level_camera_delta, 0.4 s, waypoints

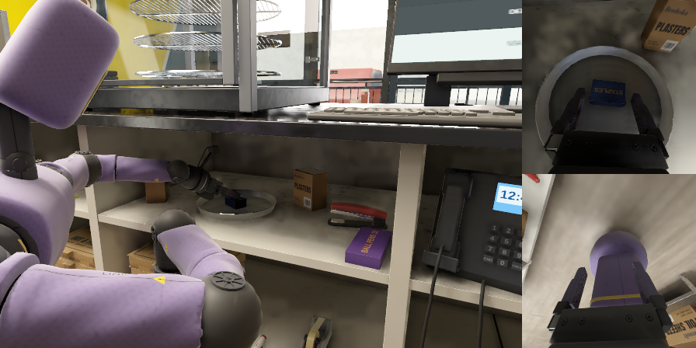R -137 392 511, 0 100 0, 33 0 -94, 68. L -98 299 997, 70 48 53, 60 1 -80, 68. Camera 959, 0 24 97, 100 1 0

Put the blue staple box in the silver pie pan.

R500500500500500500500 L444484458500500500500
